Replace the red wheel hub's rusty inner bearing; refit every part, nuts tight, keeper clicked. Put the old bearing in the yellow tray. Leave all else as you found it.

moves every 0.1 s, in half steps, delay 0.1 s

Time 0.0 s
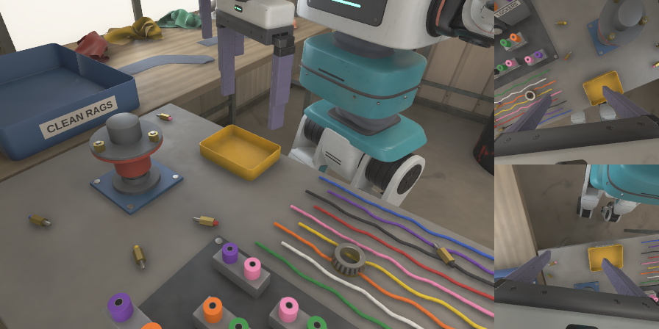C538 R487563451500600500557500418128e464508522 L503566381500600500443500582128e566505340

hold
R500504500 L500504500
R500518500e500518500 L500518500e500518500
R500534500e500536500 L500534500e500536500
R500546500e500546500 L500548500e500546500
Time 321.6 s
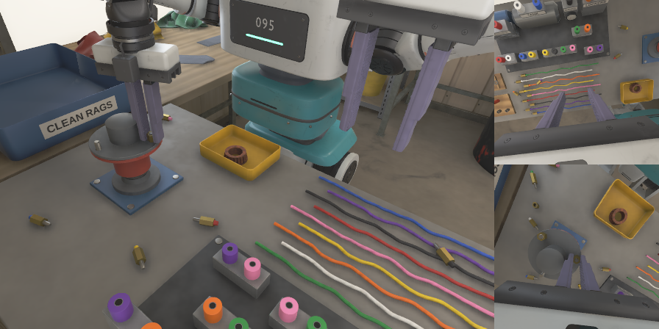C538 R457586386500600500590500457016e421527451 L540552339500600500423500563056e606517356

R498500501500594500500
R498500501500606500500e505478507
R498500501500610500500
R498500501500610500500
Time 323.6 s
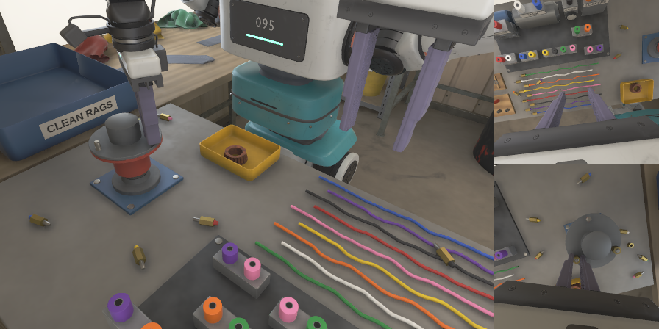C538 R457586386500600500476500597016e433503456 L540552339500600500423500563056e606517356

R498500501501610502500
R498500501501610502500e536468502
R496500502501600502500
R496500502501584502510
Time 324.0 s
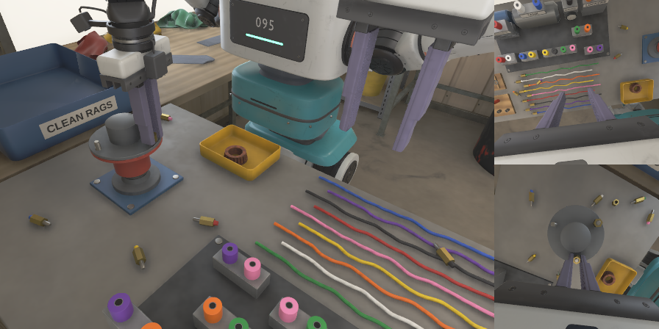C538 R457586386500600500560500580016e439497456 L540552339500600500423500563056e606517356

R496500502501550502507
hold
hold
hold
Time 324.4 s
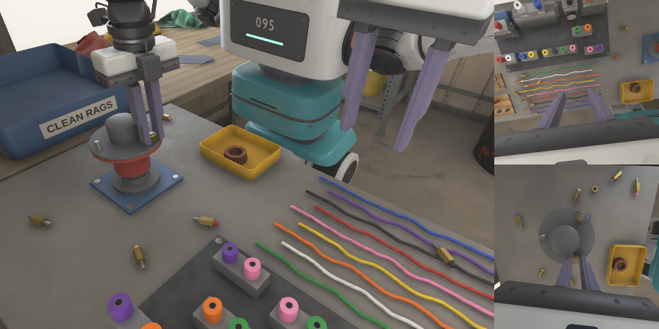C538 R457586386500600500571500571023e442496456 L540552340500600500423500563056e606517356

R502500499500500500500
R502500499500494500500
R500500500500464500500
R500502500500432500500
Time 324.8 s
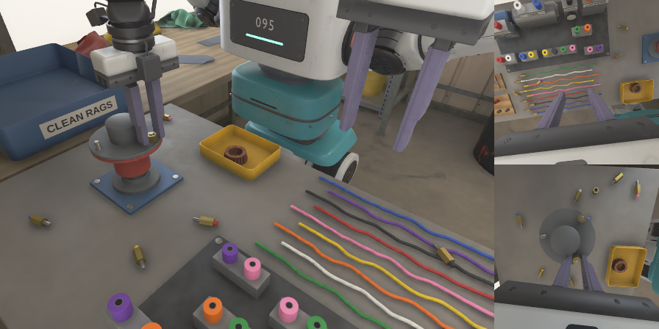C538 R457586386500600500563501578023e441496456 L540552339500600500423500563056e606517356

R501502502502408499500
R500500500500394500500
R500500500500390500500
R500500500500390500500
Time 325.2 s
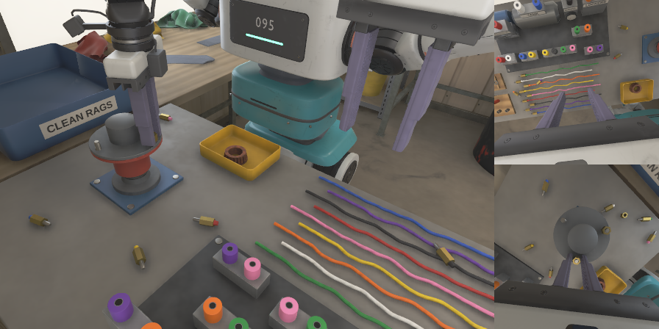C538 R457586386500600500482500598023e434502456 L540552340500600500423500563056e606517356

R500500500500390500500e481524495
R500500500500388500500
R502500499500388500500
R500500500500390500500
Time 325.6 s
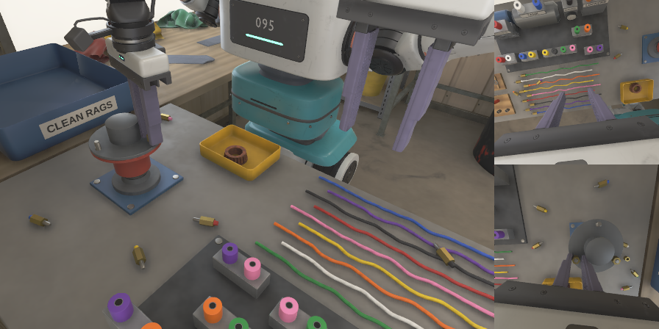C538 R457586386500600500420500561023e429508455 L540552340500600500423500563056e606517356

R500500500500390500500
R500500500500388500500e487522495
R500500500500388500500
R500500500500392500500
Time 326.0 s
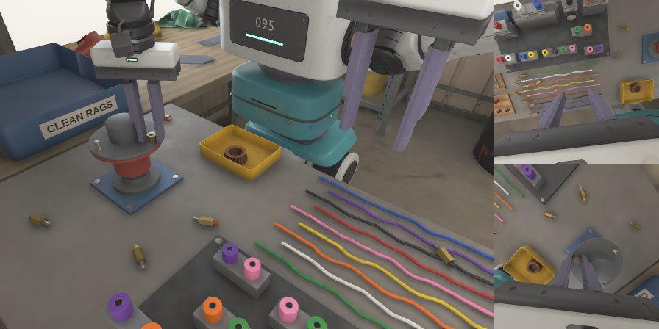C538 R457586386500600500404500472023e426513454 L540552340500600500423500563056e606517356

R500502500501402502500
R500500500500416500500
R500500500502450499500
hold
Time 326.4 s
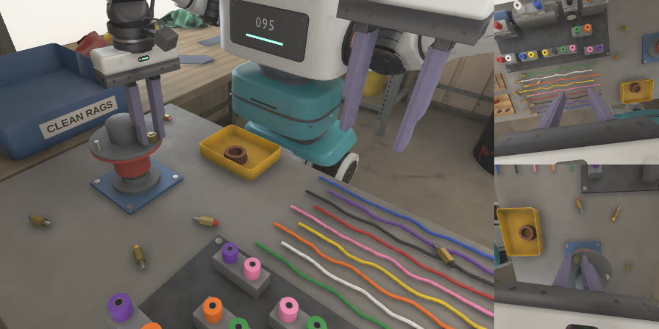C538 R457586386500600500429500430023e424518454 L540552340500600500423500563056e606517356

R500500500500498500500
R500500500500500500477
R500500500
hold
hold
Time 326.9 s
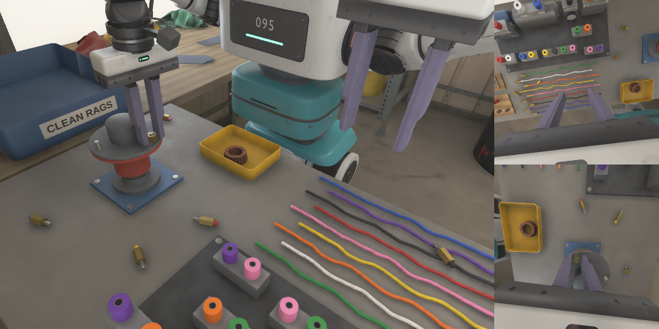C538 R457586386500600500429500429016e424518453 L540552339500600500423500563056e606517356

hold
hold
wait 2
R500500500500528500500e505488502
R500500500498558501500
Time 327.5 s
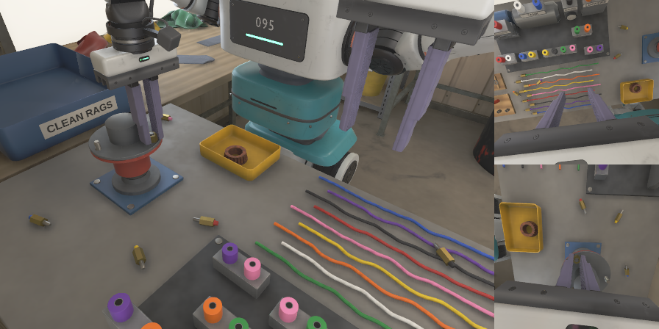C538 R457586386500600500424500435016e424517454 L540552340500600500423500563056e606517356

R500500500498580501500
R500500500500596500500
R499500498500606500500
R499500498500608500500e517472504
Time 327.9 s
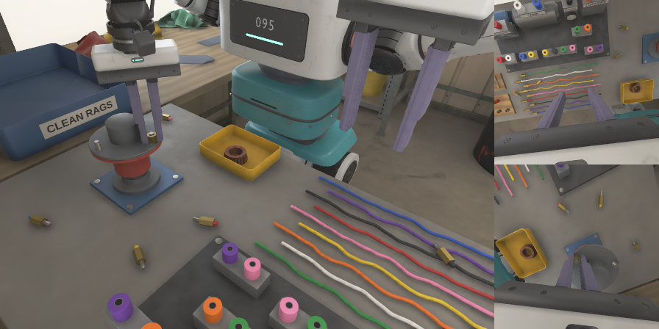C538 R457586386500600500401500488016e426513454 L540552340500600500423500563056e606517356

R497500499500608500500
R497500499500608500500
R497500499501606502500
R497500499501606502500
